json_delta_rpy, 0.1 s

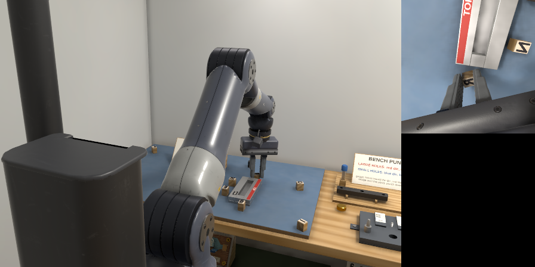R 646 27 39, 0 1 -100, -49 87 1, 19. Base. Camera -446 -283 537, 86 40 -31, 42 -91 0

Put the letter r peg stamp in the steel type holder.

{"arm": {"position": {"x": 0.8, "y": -0.5, "z": 5.1}, "grip": 0.00}}
